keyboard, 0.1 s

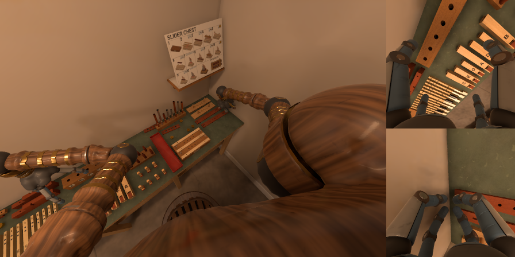R 316 884 824, 38 88 28, -92 33 20, 26, tips 0 -25 178, 21 0 178, 0 21 178, -21 0 178. L -703 735 150, 0 100 0, 91 0 42, 195, tips 0 110 179, 110 0 179, 0 -110 179, -110 0 179. Base. Head -25 56. Camera 1715, 0 83 55, 100 0 0

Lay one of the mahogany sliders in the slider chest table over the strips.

R> x7 thumb 0 4 -3 index -5 0 -3 middle 0 -6 -3 ring 6 0 -3
